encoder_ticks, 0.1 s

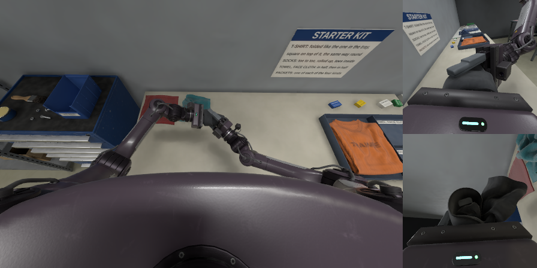R joints 18 41 -74 89 35 26 -36, 501 -33 261, 69 70 18, 0 24 -97, 62. L joints 26 15 -31 69 -68 11 173, 487 -76 251, 0 -97 -24, -97 5 -22, 14. Torso joints 943. Base. Head 0 63. Camera 119 -1 814, 45 0 -89, 0 -100 0
2258,2511,1208,3065,2451,2338,1637,62,2347,2218,1699,2839,1279,2168,4016,14,943,0,0,2048,2047,2765

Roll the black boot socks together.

2258,2510,1209,3061,2453,2343,1636,60,2348,2218,1700,2838,1278,2169,4016,11,943,0,0,2048,2048,2765
